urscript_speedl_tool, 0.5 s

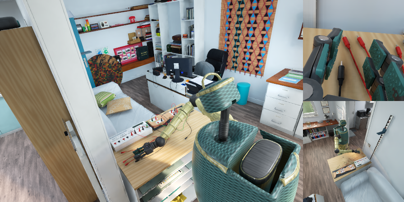R -272 1065 1036, -92 32 -22, -24 0 97, 44. Base. Camera 1954, -6 48 88, 99 13 0

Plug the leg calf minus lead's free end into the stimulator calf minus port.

speedl(in_tool([-0.009, -0.001, 0.005, 0.04, 0.02, -0.01]), a=5)
rq_move(155)
set_base([0.000, 0.000, 0.000])
